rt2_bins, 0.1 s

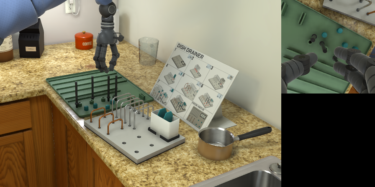R 786 -101 176, -13 -11 -99, -99 0 13, 29, tips 0 -31 177, 15 20 178, -15 21 179. Base. Camera -488 -1189 839, 74 52 -43, 59 -81 4

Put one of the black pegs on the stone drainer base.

0 128 128 126 128 128 128 226 128 127 128 128 128 128 128 127 128 128 128 128
